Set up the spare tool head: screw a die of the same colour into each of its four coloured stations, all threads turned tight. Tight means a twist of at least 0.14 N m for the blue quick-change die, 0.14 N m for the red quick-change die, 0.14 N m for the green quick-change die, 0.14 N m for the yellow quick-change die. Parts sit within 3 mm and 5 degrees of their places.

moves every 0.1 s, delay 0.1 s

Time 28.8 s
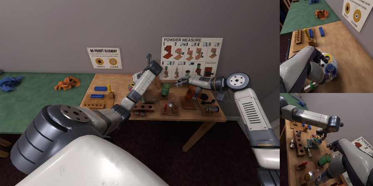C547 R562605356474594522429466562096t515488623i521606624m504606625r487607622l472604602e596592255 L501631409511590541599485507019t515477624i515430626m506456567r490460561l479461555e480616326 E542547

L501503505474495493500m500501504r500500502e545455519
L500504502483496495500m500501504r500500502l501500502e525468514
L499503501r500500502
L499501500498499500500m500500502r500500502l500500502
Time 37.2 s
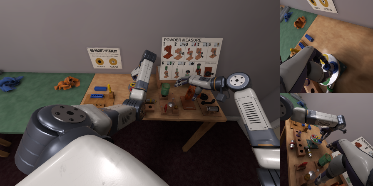C546 R562605356474594522429466562096t515488623i521606624m504606625r487607622l472604602e596592255 L501633411517598490586480454010t515471624i515435625m507457571r490460562l479460556e495608329 E542547

L502500502500558499500m500500497r500500497l500500498e468518494
L503500501500559500500
L503500501500559500500m500500497r500499497l500499498
L503500500500558499500
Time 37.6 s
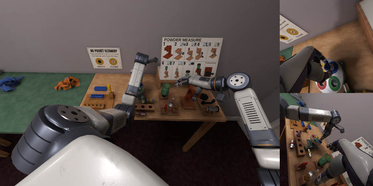C547 R562605356474594522429466562096t515488623i521606624m504606625r487607622l472604602e596592255 L502633411505598481527480406010t515471624i515435625m507457567r490460559l479460554e483615326 E542547

L503500499500558499500m500500497l500499498
L503500499500559499500t501483495r499499498
L503500498499558500500
L503500497499558500500m500499498l500499499
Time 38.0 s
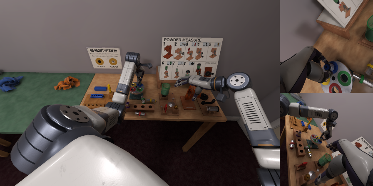C547 R562605356474594522429466562096t515488623i521606624m504606625r487607622l472604602e596592255 L502633411490598483451480415010t515471624i515435625m507457564r490459557l478459552e471615329 E542547

L503500497499559500500r500498499
L502500497500559499500
L501500497500559499500
L501500496499559499500
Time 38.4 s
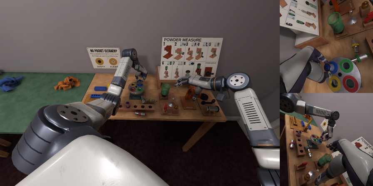C547 R562605356474594522429466562096t515488623i521606624m504606625r487607622l472604602e596592255 L502633411480598495405480475011t515471624i515435625m507456563r490457556l478458551e464608337 E542547

L500500497499558500500
L500500497500558500500
L499500497500558500500
L499500497500558500500t501484495i502515495m500499500
